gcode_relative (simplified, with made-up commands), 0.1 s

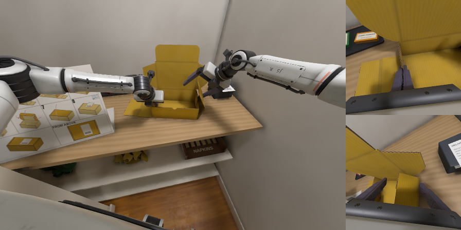R 689 19 961, 40 54 -74, 12 -83 -54, 116. L 629 228 870, 59 8 -80, 14 -99 0, 3. Base. Head 13 45. Camera 148 17 1296, 69 16 -71, 22 -98 0

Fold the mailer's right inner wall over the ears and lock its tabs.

T1 G91 G1 X0.2 Y5.6 Z0.1 A0.0 B0.0 C0.0 S116.0
T2 G91 G1 X0.0 Y0.0 Z0.0 A0.0 B0.0 C0.0 S0.0
